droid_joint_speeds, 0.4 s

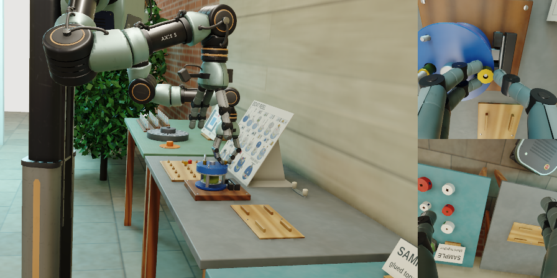R joints 0 54 125 59 -108 -91, 384 -371 349, 3 0 -100, -50 87 -1, 126, tips 0 -75 146, 12 74 147, -12 74 147. L joints 2 13 92 13 -94 -163, 430 315 126, 0 0 -100, 96 28 0, 12, tips 0 15 146, 12 -14 147, -12 -13 147. Torso joints 930. Base. Camera 407 -1477 519, -2 98 -18, 100 4 7

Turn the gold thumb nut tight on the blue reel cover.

[0.00, 0.00, -0.01, 0.00, 0.00, -0.01, 0.00, 0.000, 0.000, 0.000, 0.000, 0.000, 0.000, 0.000, 0.000, 0.000, 0.00, 0.00, 0.00, 0.01, -0.01, 1.68, 0.84, 0.000, 0.015, 0.003, 0.000, -0.016, 0.002, 0.000, -0.017, 0.003, 0.000, 0.000, 0.000, 0.000]
